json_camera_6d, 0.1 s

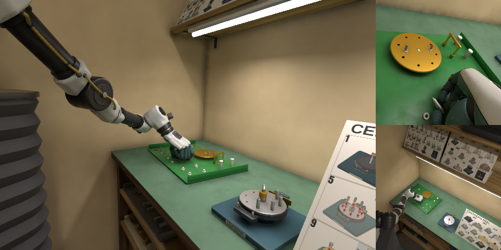R -25 153 901, 1 95 32, 94 10 -32, 7, tips 17 31 106, 18 62 108, 6 43 74, -10 40 66, -22 39 60. Base. Camera 323, 4 -98 -19
{"arm": {"position": [-0.025, 0.153, 0.901], "rotation": [0.333, -0.308, 0.891, 0.943, 0.095, -0.320], "gripper": 0.007, "thumb": [0.017, 0.031, 0.106], "index": [0.018, 0.062, 0.108], "middle": [0.006, 0.043, 0.074], "ring": [-0.010, 0.040, 0.066], "little": [-0.022, 0.039, 0.060]}, "base": [0.000, 0.000, 0.000]}

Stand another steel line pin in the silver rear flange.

{"arm": {"position": [-0.025, 0.153, 0.901], "rotation": [0.331, -0.308, 0.892, 0.943, 0.094, -0.318], "gripper": 0.001, "thumb": [0.017, 0.035, 0.106], "index": [0.018, 0.057, 0.108], "middle": [0.006, 0.044, 0.074], "ring": [-0.010, 0.040, 0.066], "little": [-0.021, 0.039, 0.059]}, "base": [0.000, 0.000, 0.000]}
